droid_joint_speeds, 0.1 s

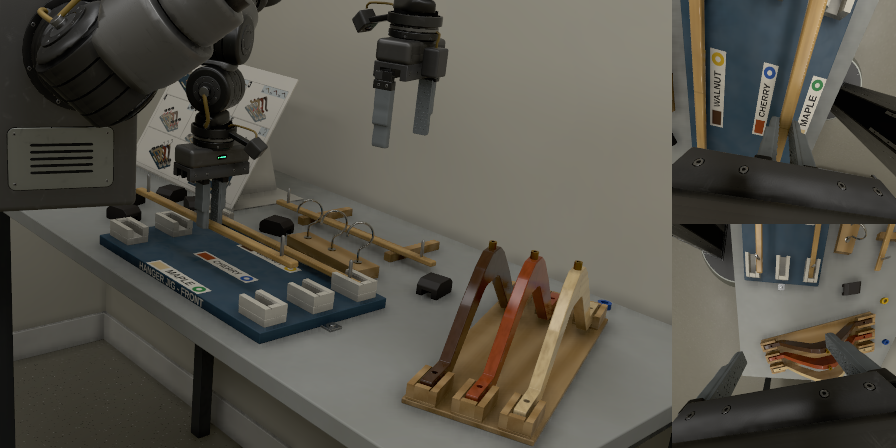R joints 135 29 -118 113 -70 34 -132, 471 -219 1133, 0 0 -100, 84 54 0, 110. L joints 104 2 -108 136 -68 -2 -32, 317 68 928, 0 0 -100, -96 -27 0, 15. Torso joints 733. Base. Camera -139 -1176 1359, 46 84 -30, 89 -45 9

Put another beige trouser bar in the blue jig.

[-0.01, -0.01, 0.00, -0.01, 0.00, 0.00, 0.00, 0.00, -0.25, -0.18, -0.16, 0.05, -0.05, -0.34, 0.13, 1.00, 0.000, 0.000, 0.000, 0.00]
